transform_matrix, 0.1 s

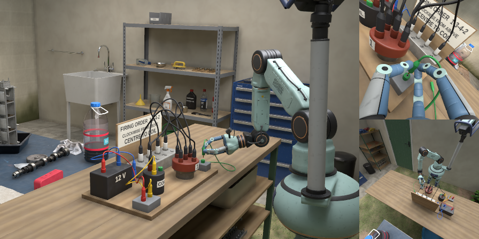R 459 -111 950, 82 51 -24, 53 -85 1, 6, tips 0 -22 146, 4 1 147, -6 1 147. Base. Camera -240 1413 1491, 47 -85 -24, -87 -49 3
matrix: 0.195 0.533 0.824 0.459 0.140 -0.846 0.514 -0.111 0.971 0.015 -0.239 0.950; gripper: 0.006; thumb: 0.000 -0.022 0.146; index: 0.004 0.001 0.147; middle: -0.006 0.001 0.147
base: 0.000 0.000 0.000

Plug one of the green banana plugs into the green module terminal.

matrix: 0.197 0.533 0.823 0.459 0.148 -0.846 0.512 -0.111 0.969 0.021 -0.246 0.944; gripper: 0.015; thumb: 0.000 -0.009 0.140; index: -0.016 -0.009 0.132; middle: 0.016 -0.009 0.132
